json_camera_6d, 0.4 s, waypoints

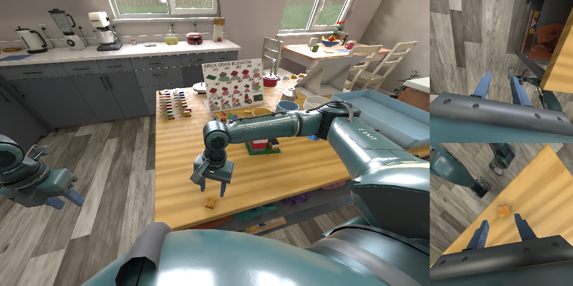R -8 155 484, -5 83 55, -96 -19 21, 56. L -409 169 412, -1 72 69, 98 -12 14, 41. Base. Head -20 44. Camera 1337, 0 -72 -69
{"right": {"position": [-0.008, 0.155, 0.484], "rotation": [-0.280, 0.519, -0.808, -0.959, -0.191, 0.210], "gripper": 0.056}, "left": {"position": [-0.409, 0.169, 0.412], "rotation": [-0.181, -0.680, 0.711, 0.984, -0.117, 0.138], "gripper": 0.041}, "base": [0.000, 0.000, 0.000], "head": [-0.349, 0.763]}

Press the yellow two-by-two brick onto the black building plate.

{"right": {"position": [-0.015, 0.175, 0.495], "rotation": [-0.257, 0.523, -0.812, -0.965, -0.179, 0.190], "gripper": 0.056}, "left": {"position": [-0.409, 0.169, 0.412], "rotation": [-0.181, -0.680, 0.711, 0.983, -0.117, 0.138], "gripper": 0.041}, "base": [0.000, 0.000, 0.000], "head": [-0.349, 0.763]}
